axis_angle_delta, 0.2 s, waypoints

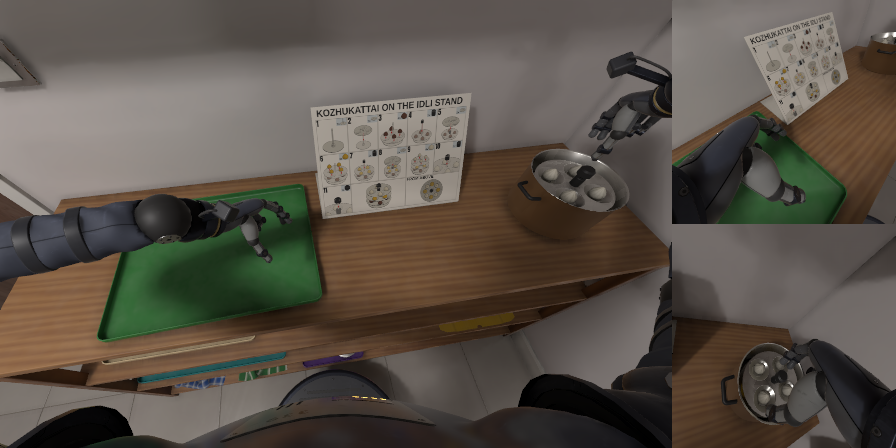R 549 -582 277, 0 -1 -100, 83 -56 0, 64, tips 15 7 124, 24 86 125, 7 87 125, -10 40 66, -22 39 59. L 437 105 152, -16 -45 -88, -95 30 2, 85, tips 15 3 124, 24 -96 125, 6 -97 125, -10 -40 66, -22 -39 60. Base. Head -3 55. Camera 122 -4 641, 57 -3 -82, -6 -100 0

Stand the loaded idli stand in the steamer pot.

right position: -0.2 0.6 0.0; rotation: 0.79 0.59 0.14 0.4; thumb: 0.0 0.0 0.0; index: 0.0 0.0 0.0; middle: 0.0 0.0 0.0; ring: 0.0 0.0 0.0; little: 0.0 0.0 0.0
left position: 0.0 0.0 0.0; thumb: 0.0 0.0 0.0; index: 0.0 0.0 0.0; middle: 0.0 0.0 0.0; ring: 0.0 0.0 0.1; little: 0.0 0.0 0.0
base: 0.0 0.0 0.0
